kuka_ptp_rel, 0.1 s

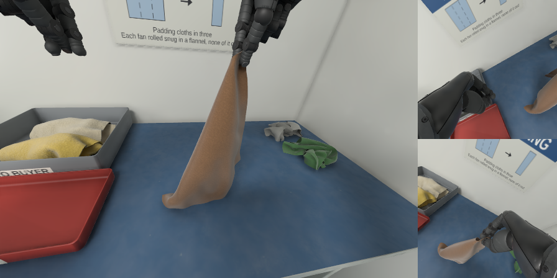R joints 153 31 -75 81 -83 100 -122, 541 -114 1115, 0 20 -98, 100 2 0, 0, tips 14 39 125, 24 48 125, 7 49 126, -10 43 56, -22 42 51. L joints 159 33 -83 81 102 -97 57, 537 130 1114, -1 -18 -98, -100 -1 1, 0, tips 15 -52 118, 27 -49 125, 5 -39 120, -10 -41 61, -21 -40 55. Torso joints 67. Base. Head -10 12. Camera 284 -16 1131, 82 -17 -55, -16 -98 7

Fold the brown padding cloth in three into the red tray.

; hold
